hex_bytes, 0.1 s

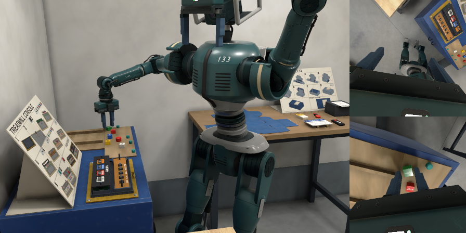R -336 537 1617, 0 100 0, 76 0 65, 31. L 73 87 974, 0 100 0, -72 0 70, 110. Base. Camera 1472, -1 30 96, 100 2 0

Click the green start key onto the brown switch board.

80280181B800800800B71800800800800800800000800800800
